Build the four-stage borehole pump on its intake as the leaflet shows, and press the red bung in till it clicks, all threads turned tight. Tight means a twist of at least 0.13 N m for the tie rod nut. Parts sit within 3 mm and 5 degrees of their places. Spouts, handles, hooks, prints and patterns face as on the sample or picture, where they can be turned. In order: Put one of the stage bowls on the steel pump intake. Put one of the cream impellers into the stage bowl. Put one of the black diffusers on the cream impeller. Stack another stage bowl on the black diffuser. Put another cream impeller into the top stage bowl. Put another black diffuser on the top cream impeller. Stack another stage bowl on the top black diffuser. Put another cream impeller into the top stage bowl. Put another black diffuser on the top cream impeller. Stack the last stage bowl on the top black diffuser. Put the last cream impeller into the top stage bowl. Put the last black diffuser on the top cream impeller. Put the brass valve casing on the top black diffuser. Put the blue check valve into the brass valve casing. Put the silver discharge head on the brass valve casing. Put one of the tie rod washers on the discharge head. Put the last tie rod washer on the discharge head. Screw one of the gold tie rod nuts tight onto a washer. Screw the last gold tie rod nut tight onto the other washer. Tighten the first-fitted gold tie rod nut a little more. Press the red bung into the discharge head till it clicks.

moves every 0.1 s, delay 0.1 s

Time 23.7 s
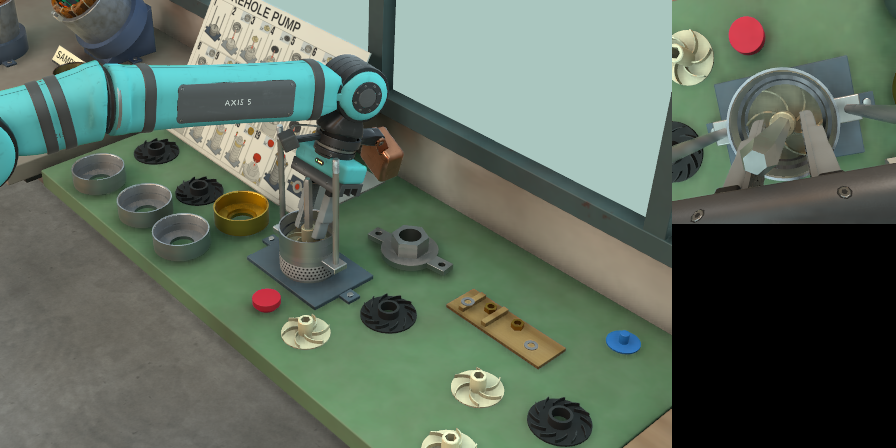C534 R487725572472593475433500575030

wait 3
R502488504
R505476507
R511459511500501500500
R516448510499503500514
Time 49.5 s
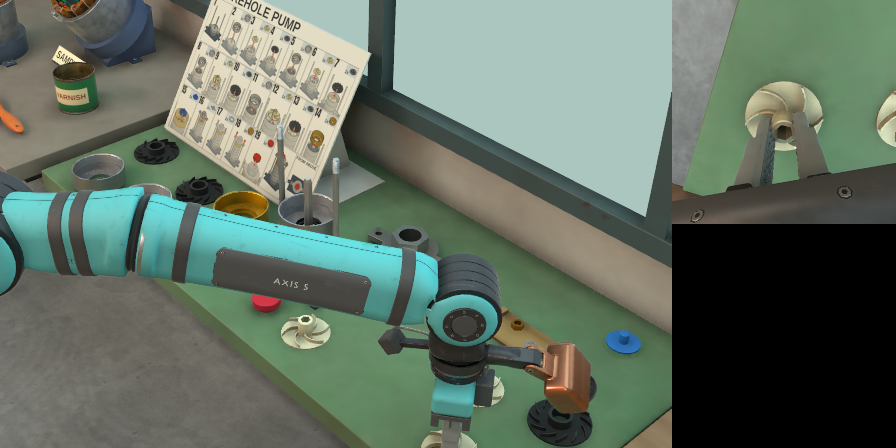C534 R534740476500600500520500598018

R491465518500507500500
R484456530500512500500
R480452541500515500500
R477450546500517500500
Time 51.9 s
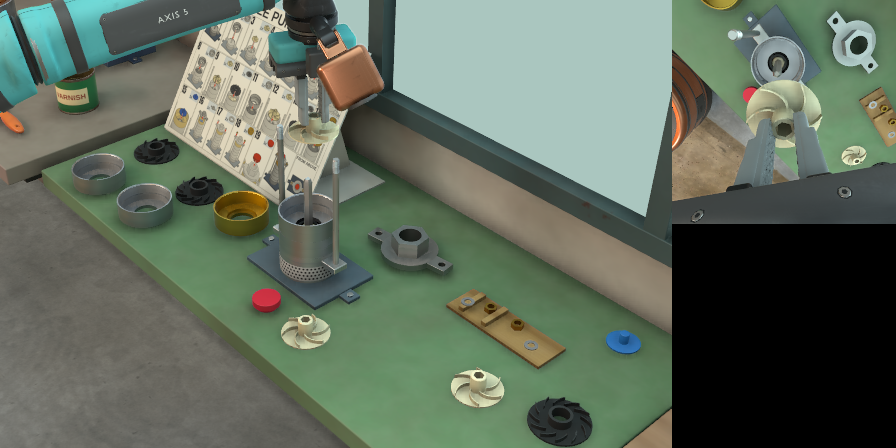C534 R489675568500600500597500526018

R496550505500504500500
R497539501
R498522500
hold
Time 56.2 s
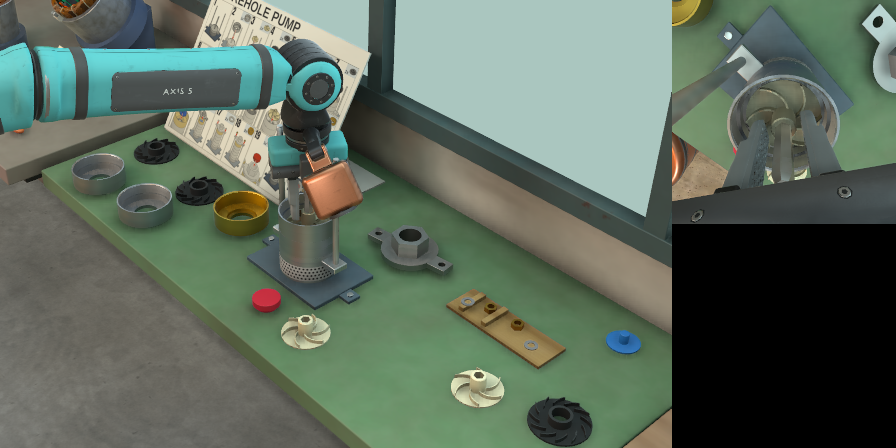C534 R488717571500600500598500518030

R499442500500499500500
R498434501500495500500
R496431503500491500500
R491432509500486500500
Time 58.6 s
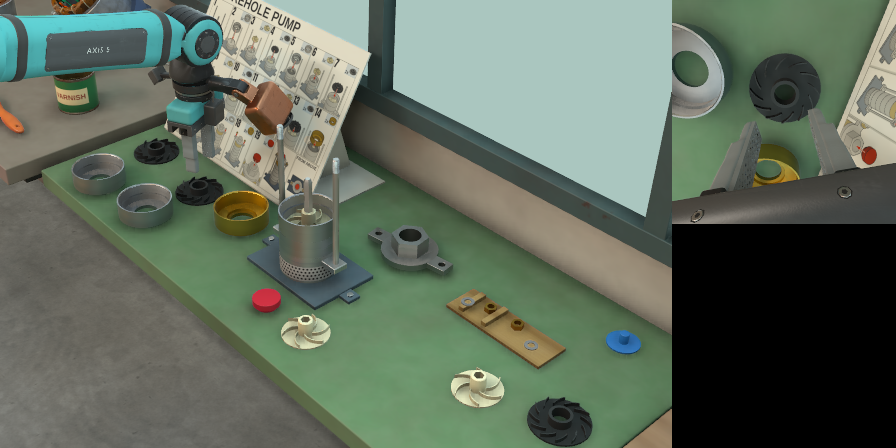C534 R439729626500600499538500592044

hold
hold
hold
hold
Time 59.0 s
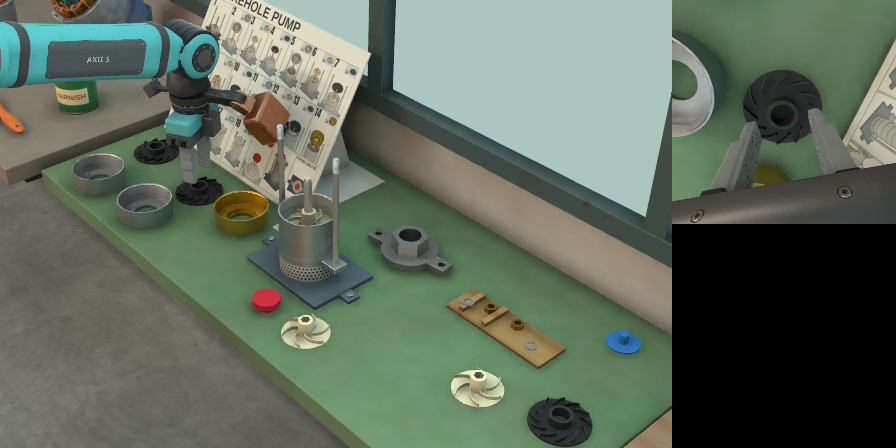C534 R438734627500600500534500594044

hold
hold
R500498498
R501498498
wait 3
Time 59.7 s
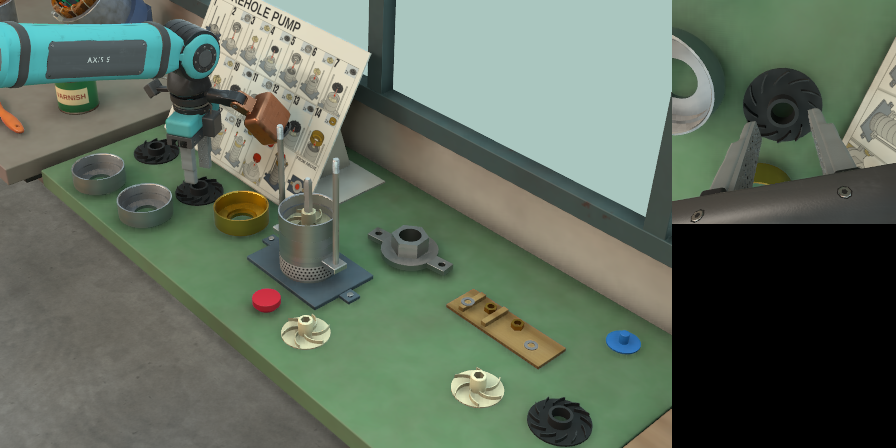C534 R438734627500600500534500594044

R499506499
R499513499
R499518499
R499516499
R499511499
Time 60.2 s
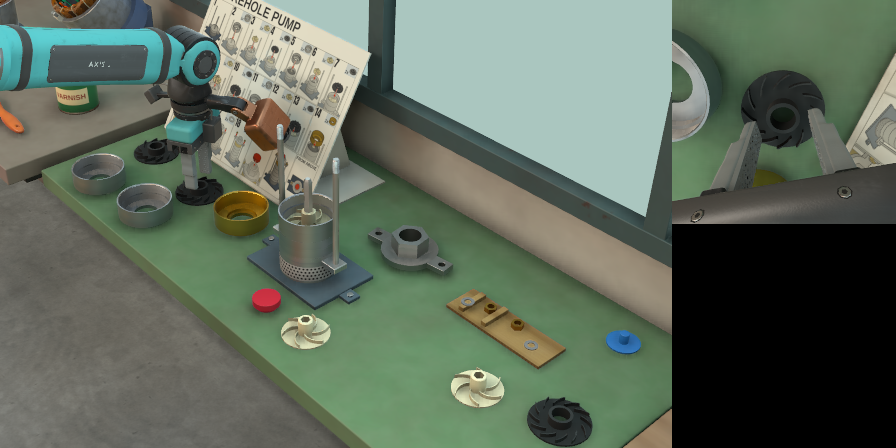C534 R438737627500600500534500594044

hold
hold
R500499499500499500481
hold
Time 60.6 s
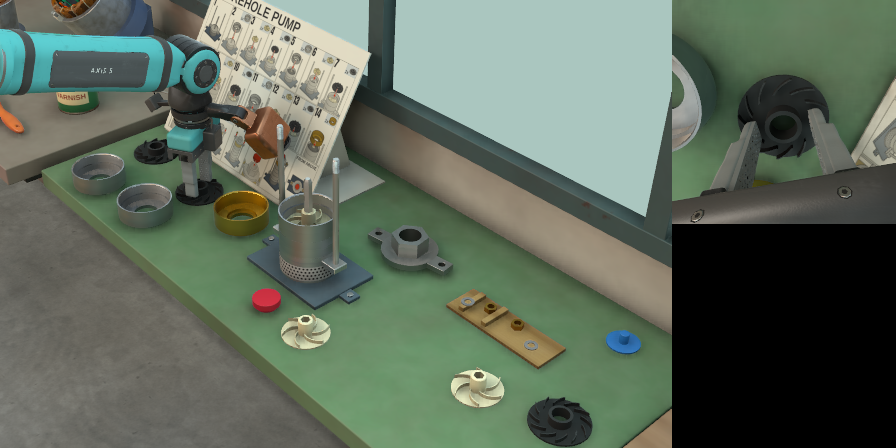C534 R438740627500600500534500594044

hold
hold
hold
R499498499500500500493
hold
R499498499500500500504
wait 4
R500488499
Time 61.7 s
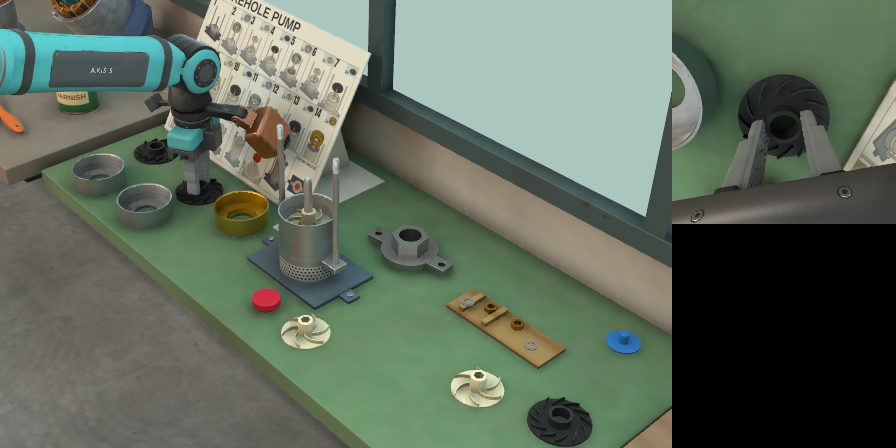C534 R438740627500600500533500594031

R500475498
R501457497500499500500
R503444495500498500500
R507435492500497500500
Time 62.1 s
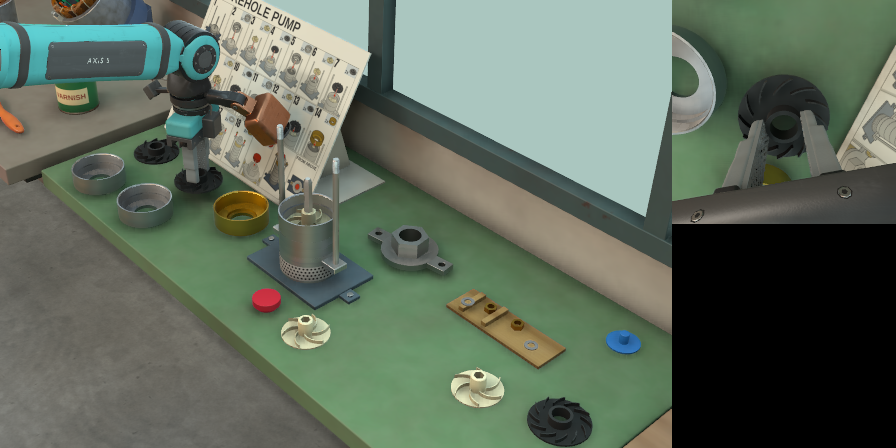C534 R438732627500600500532500595031

R510433488500497500500
R514434483500497500500
R517436479500497500500
R521439475500497500500
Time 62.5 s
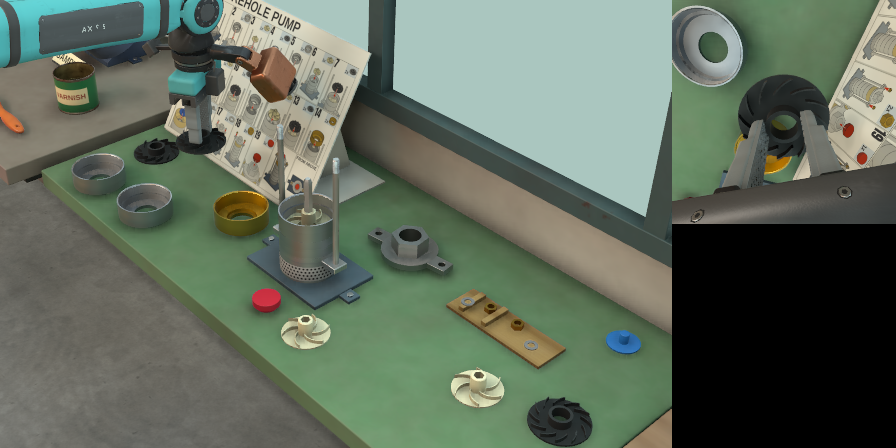C534 R442710623500600500529500596031

R524442471500497500500
R527446467500497500500
R530450464500497500500
R533454461500497500500
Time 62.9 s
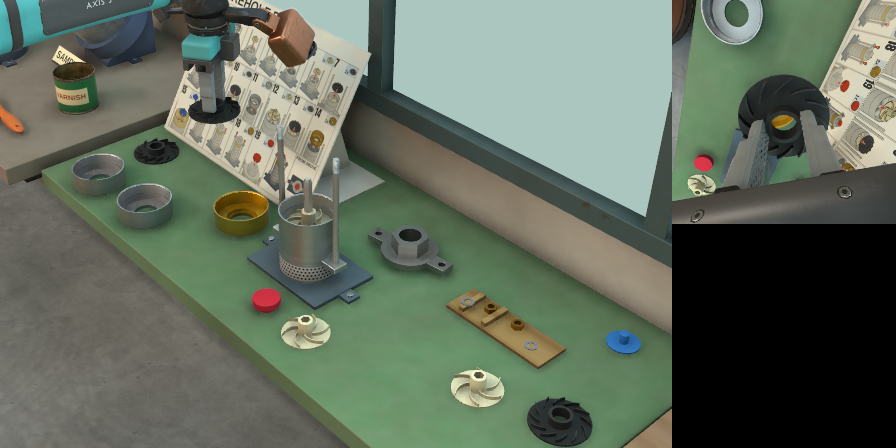C534 R450691613500600500526500597031

R535459459500497500500
R538464456500497500500
R539468453500497500500
R541474451500497500500
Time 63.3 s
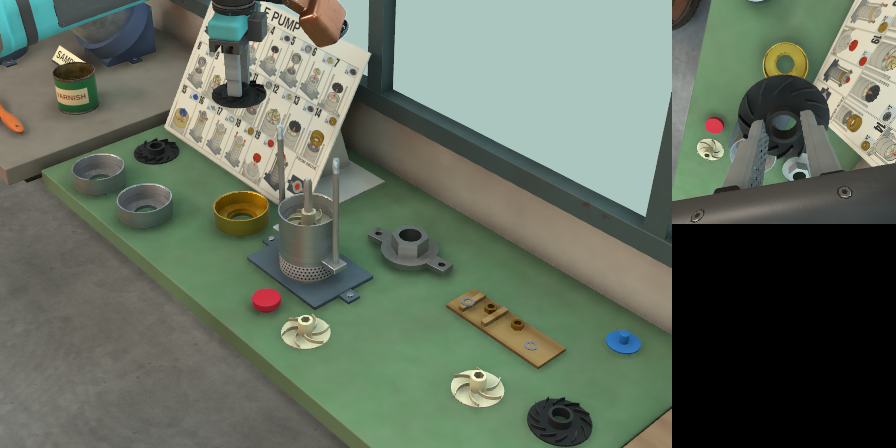C534 R462678600500600500522500597031

R542480450500497500500
R543490450499497500500
R542499450499497499500
R538515454499497499500
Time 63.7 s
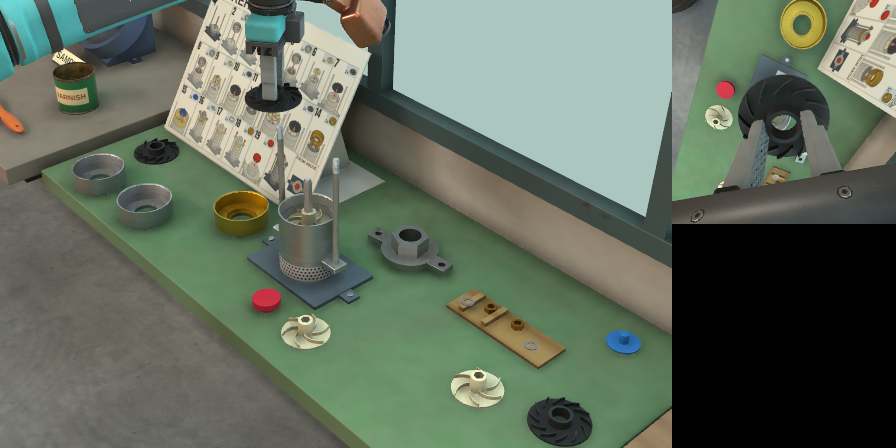C534 R477672584499600500519500598031

R532531461500497499500
R521545474
R511552487
R503546495
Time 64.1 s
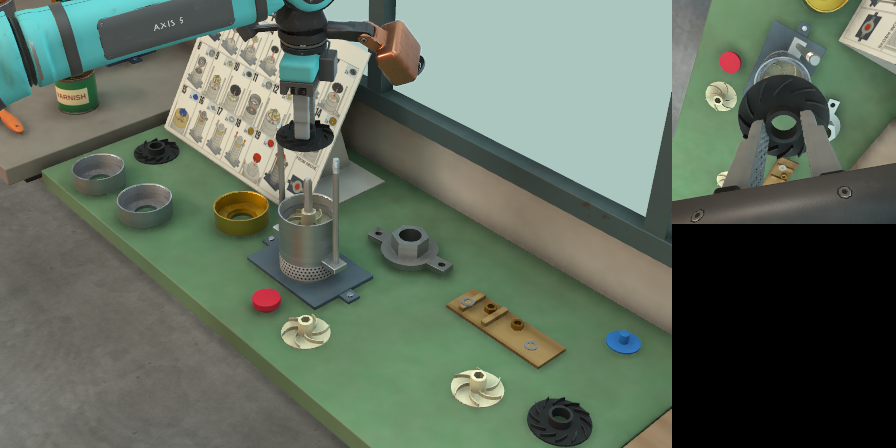C534 R487683572500600501516500599031

R499536499
R498520500
hold
hold
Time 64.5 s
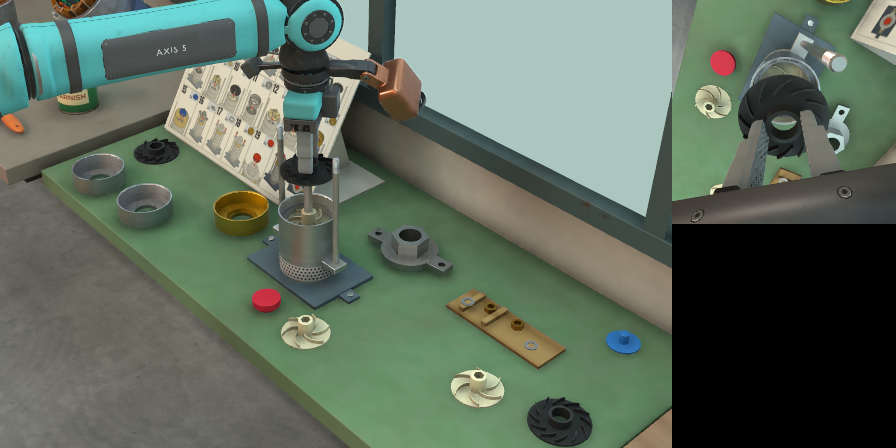C534 R488695571500600500516500599031

hold
hold
R499499500
hold
R498499501
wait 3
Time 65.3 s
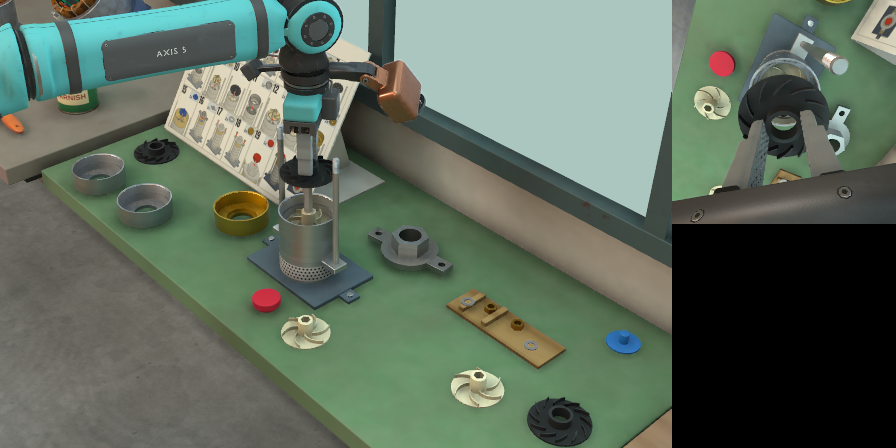C534 R488695571500600500516500599031

hold
R499504501
R499510501
R499522500
R499530500
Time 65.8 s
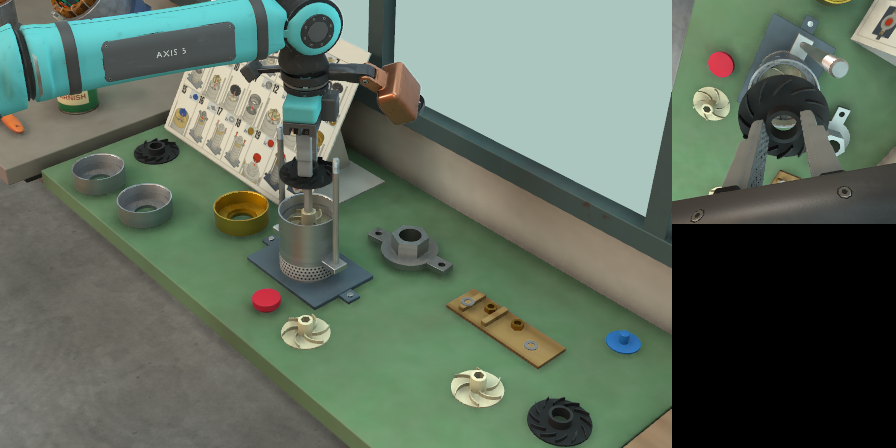C534 R488697572500600500516500599031

R499535500
R499534500
R498528500
R498520500
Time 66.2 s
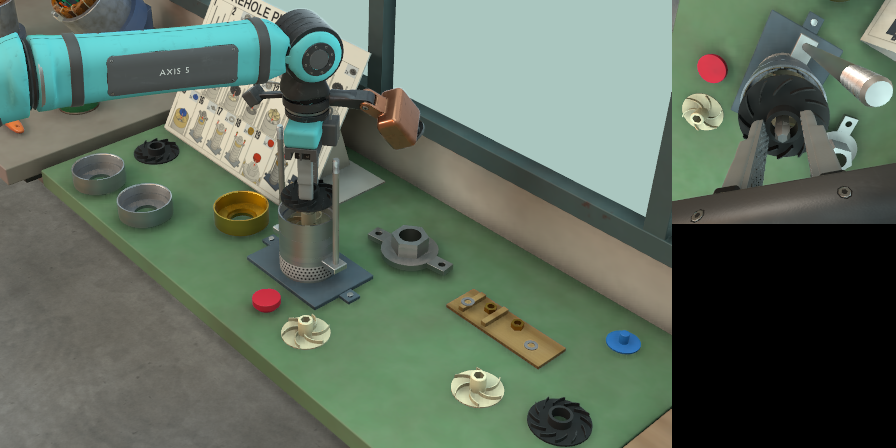C534 R488706572500600500516500599031

R498514500
R499511500
R499509500
R499507500
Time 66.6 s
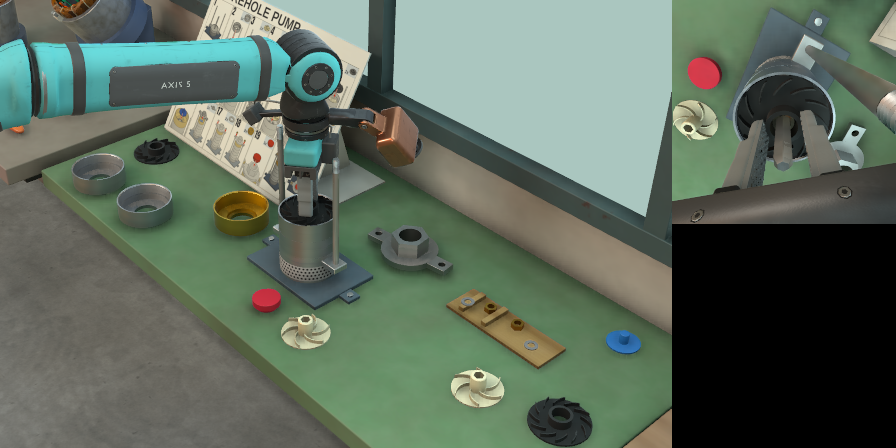C534 R488714572500600500516500599031

hold
hold
hold
R499500500500500500510
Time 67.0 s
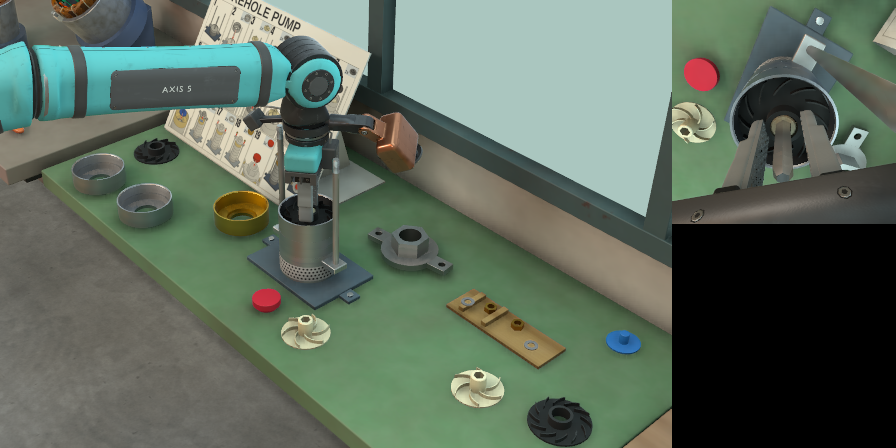C534 R488716572500600500516500599031

R499500500500500500508
hold
hold
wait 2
R499487500
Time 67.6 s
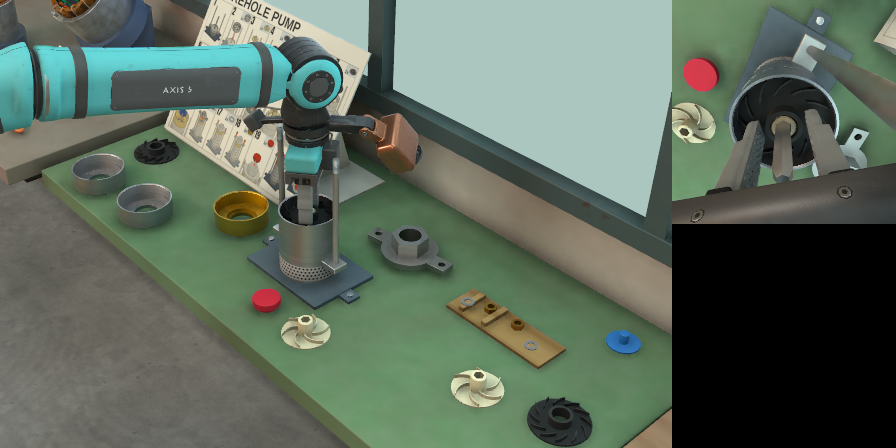C534 R488716572500600500516500599039

R499473500
R498455500
R497442501500500500540
R495434502500500500540
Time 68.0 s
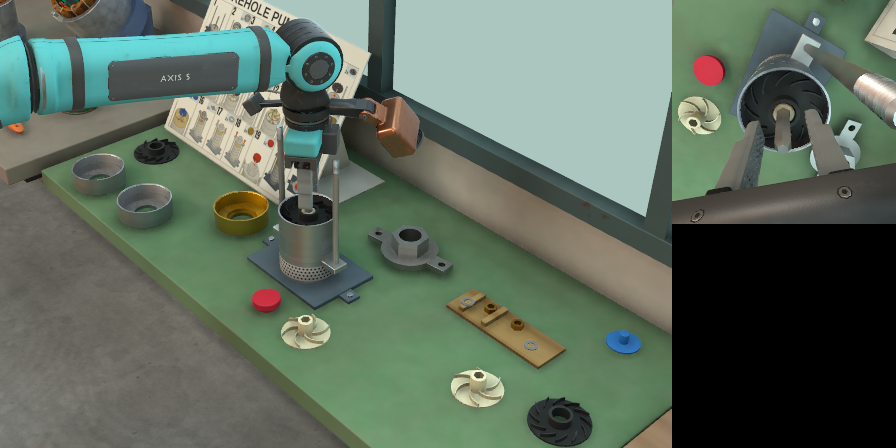C534 R488707572500600500516500599039

R490432505500500500540
R481436510500500500537
R470442516
R458456522
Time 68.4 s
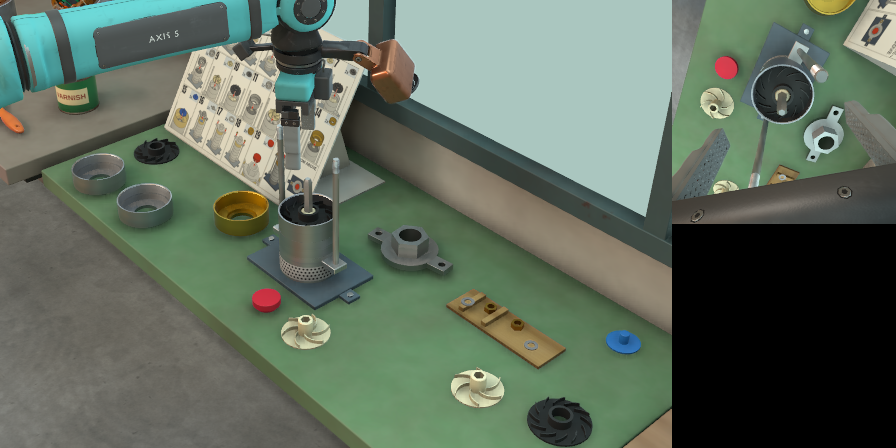C534 R484686574500600500516500599106

R449471527
R443490531
R441505532
R442517531
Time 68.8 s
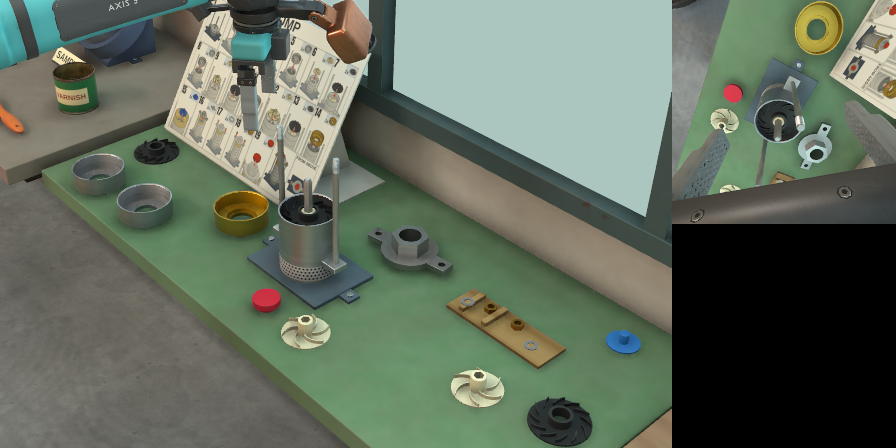C534 R468677583500600500516500599106

R443524530
R446530529
R447535528
R450539527
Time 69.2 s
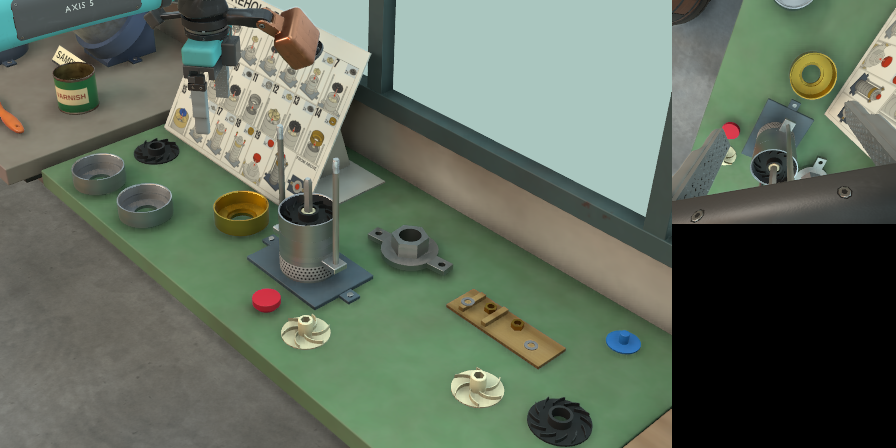C534 R449686593500600500516500599106

R452542526
R454544524
R456546523
R458549521
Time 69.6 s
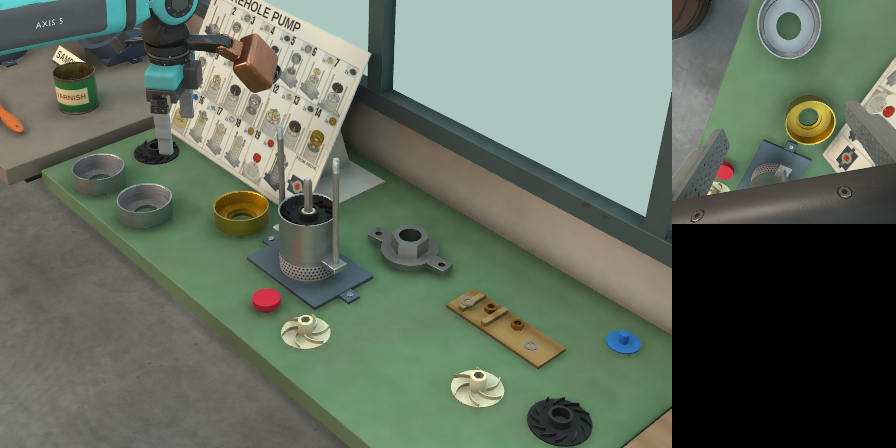C534 R434700601500600500516500599106

R461551520
R466554517
R472553514
R481546509
